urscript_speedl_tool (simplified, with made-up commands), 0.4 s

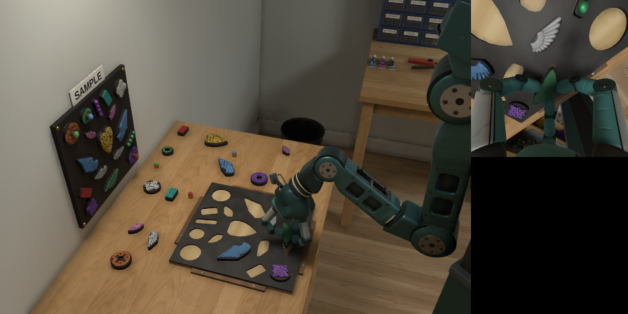R 135 873 816, 0 100 0, 100 0 -4, 29, tips 0 -25 136, 19 11 136, -19 11 136. Base. Camera 906, 0 61 79, 100 0 0

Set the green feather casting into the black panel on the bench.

speedl(in_tool([0.000, 0.000, 0.005, 0.00, 0.00, 0.00]), a=5)
rq_move(231)
set_thumb([0.000, -0.002, 0.002])
set_index([0.000, 0.000, 0.000])
set_middle([0.000, 0.000, 0.000])
set_base([0.000, 0.000, 0.000])
